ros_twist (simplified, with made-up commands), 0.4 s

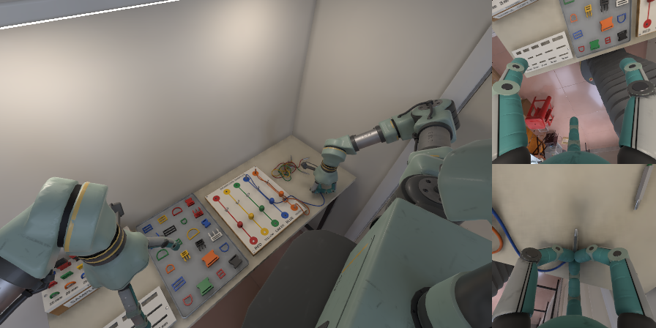R 270 -492 761, 0 0 -100, -35 -94 0, 0, tips 0 -8 133, 7 5 132, -7 4 133. L 405 170 1070, 0 0 -100, 0 -100 0, 142, tips 0 82 147, 71 -41 147, -71 -41 147. Base. Camera 159 149 1537, 43 -54 -73, -78 -62 -1

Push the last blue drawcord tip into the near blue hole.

right_twist: {linear: {x: 0.003, y: 0.021, z: 0.100}, angular: {x: 0.00, y: 0.00, z: 0.07}}
right_gripper: {position: 0.000}
right_thumb: {thumb_x: 0.000, thumb_y: -0.003, thumb_z: 0.003}
right_index: {index_x: 0.004, index_y: 0.002, index_z: 0.005}
right_middle: {middle_x: -0.005, middle_y: 0.002, middle_z: 0.006}
left_twist: {linear: {x: 0.000, y: 0.000, z: 0.000}, angular: {x: 0.00, y: 0.00, z: 0.00}}
left_gripper: {position: 0.142}
left_thumb: {thumb_x: 0.000, thumb_y: 0.000, thumb_z: 0.000}
left_index: {index_x: 0.000, index_y: 0.000, index_z: 0.000}
left_middle: {middle_x: 0.000, middle_y: 0.000, middle_z: 0.000}
cmd_vel: {linear: {x: 0.000, y: 0.000}, angular: {z: 0.000}}
